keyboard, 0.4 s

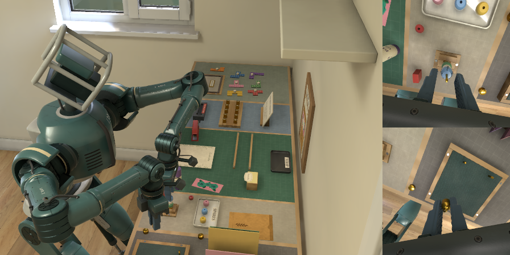R -125 965 969, -1 100 0, 51 0 -86, 15. L -91 1021 1170, 0 100 0, -18 0 -98, 31. Base. Camera 1104, -1 54 84, 100 2 0

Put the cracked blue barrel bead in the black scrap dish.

R> x7 L> f15
